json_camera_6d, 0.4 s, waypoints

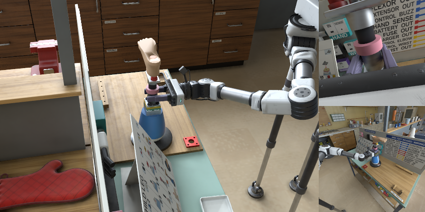R -39 -41 1392, -97 12 -20, -23 -60 77, 40. Base. Camera 1865, 3 -79 -62
{"arm": {"position": [-0.039, -0.041, 1.392], "rotation": [0.027, -0.793, -0.609, -0.229, -0.597, 0.768], "gripper": 0.040}, "base": [0.000, 0.000, 0.000]}

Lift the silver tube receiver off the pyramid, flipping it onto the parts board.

{"arm": {"position": [-0.038, -0.047, 1.387], "rotation": [0.027, -0.793, -0.609, -0.230, -0.597, 0.768], "gripper": 0.029}, "base": [0.000, 0.000, 0.000]}
